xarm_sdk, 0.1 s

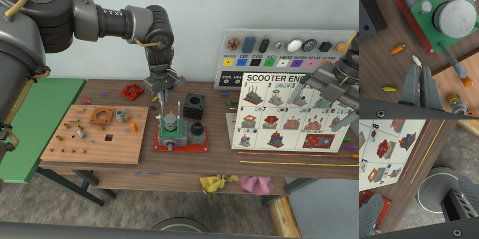R 429 -341 266, 0 0 -100, -76 -65 0, 110. L 586 90 132, 0 0 -100, -71 71 0, 5. Base. Camera 125 3 607, 61 3 -79, 5 -100 0
right.set_servo_cartesian([428.6, -341.2, 266.5, -180.0, -0.2, -49.2])
right.set_gripper_position(850)
left.set_servo_cartesian([586.5, 89.6, 131.9, 179.9, -0.1, -134.9])
left.set_gripper_position(37)
base.move(0.0, 0.0, 0.0)

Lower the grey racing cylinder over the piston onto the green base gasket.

right.set_servo_cartesian([428.8, -341.1, 266.4, -180.0, -0.2, -49.2])
left.set_servo_cartesian([586.7, 89.6, 131.9, 180.0, -0.1, -134.9])
left.set_gripper_position(57)
base.move(3.0, 0.0, -0.5)
